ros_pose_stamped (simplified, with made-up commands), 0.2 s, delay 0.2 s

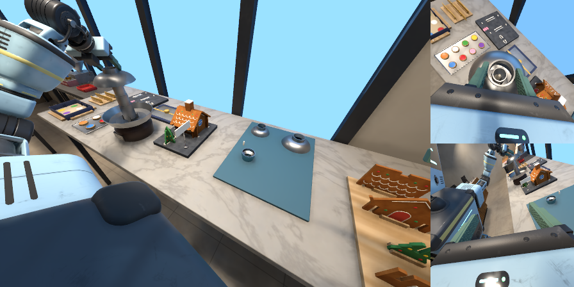R 465 -108 311, -27 94 -18, 93 22 -28, 110. L 409 772 310, 49 54 -69, 74 -67 0, 56. Base. Camera 204 55 440, 58 50 -64, 65 -76 0
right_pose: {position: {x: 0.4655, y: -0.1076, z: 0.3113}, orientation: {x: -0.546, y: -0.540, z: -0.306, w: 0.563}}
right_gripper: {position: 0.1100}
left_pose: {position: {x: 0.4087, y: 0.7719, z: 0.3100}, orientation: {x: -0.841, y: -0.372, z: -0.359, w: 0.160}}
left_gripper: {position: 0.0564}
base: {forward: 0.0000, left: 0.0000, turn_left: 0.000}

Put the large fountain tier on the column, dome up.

right_pose: {position: {x: 0.4654, y: -0.1077, z: 0.3117}, orientation: {x: -0.546, y: -0.541, z: -0.306, w: 0.563}}
left_pose: {position: {x: 0.4083, y: 0.7725, z: 0.2816}, orientation: {x: -0.841, y: -0.371, z: -0.360, w: 0.160}}
left_gripper: {position: 0.0464}
base: {forward: -0.0002, left: 0.0002, turn_left: 0.000}
